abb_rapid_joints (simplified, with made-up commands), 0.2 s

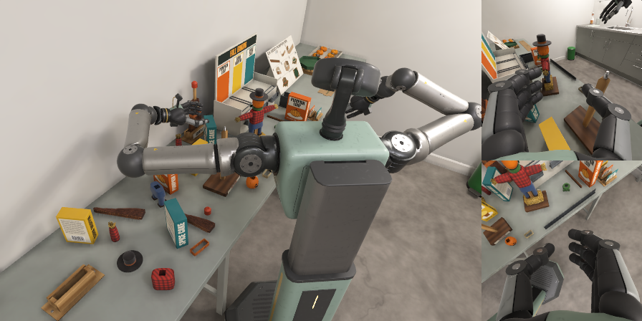R joints 111 72 -69 144 -84 8 -124, 450 -229 383, 56 26 -79, 36 -93 -5, 22, tips 0 -21 145, 23 19 146, 0 19 146, -23 19 146. L joints -9 83 8 95 -37 60 139, 521 371 324, 34 -92 -20, -94 -33 -9, 65, tips 0 43 145, 23 -40 147, 0 -40 147, -23 -40 147. Torso joints 727. Base. Camera -716 385 1095, 76 -12 -63, -11 -99 6
T_ROB_R: MoveAbsJ [110.9,72.4,-68.7,144.0,-83.7,8.2,-123.6], v10, fine, tool0;
T_ROB_R: g_MoveTo 22.2;
T_ROB_R: Set_thumb [0.0,-20.8,145.0];
T_ROB_R: Set_index [23.0,19.0,146.3];
T_ROB_R: Set_middle [0.0,19.0,146.3];
T_ROB_R: Set_ring [-23.0,19.0,146.3];
T_ROB_L: MoveAbsJ [-8.8,83.5,8.3,94.8,-36.9,59.8,138.5], v10, fine, tool0;
T_ROB_L: g_MoveTo 64.9;
T_ROB_L: Set_thumb [0.0,42.8,144.8];
T_ROB_L: Set_index [23.0,-39.9,146.8];
T_ROB_L: Set_middle [0.0,-39.9,146.8];
T_ROB_L: Set_ring [-23.0,-39.9,146.8];
Set_torso [727.3];
Set_base [0.0,0.0,0.0];

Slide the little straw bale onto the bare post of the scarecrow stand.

T_ROB_R: MoveAbsJ [110.8,72.5,-68.7,144.1,-83.7,8.1,-123.6], v10, fine, tool0;
T_ROB_R: g_MoveTo 22.7;
T_ROB_R: Set_thumb [0.0,-20.7,145.1];
T_ROB_R: Set_index [23.0,19.4,146.4];
T_ROB_R: Set_middle [0.0,19.4,146.4];
T_ROB_R: Set_ring [-23.0,19.4,146.4];
T_ROB_L: MoveAbsJ [-1.0,85.9,-3.7,93.4,-29.9,61.4,141.5], v300, fine, tool0;
T_ROB_L: g_MoveTo 65.1;
T_ROB_L: Set_thumb [0.0,42.7,145.2];
T_ROB_L: Set_index [23.0,-40.2,146.8];
T_ROB_L: Set_middle [0.0,-40.2,146.8];
T_ROB_L: Set_ring [-23.0,-40.2,146.8];
Set_base [0.1,0.1,0.0];
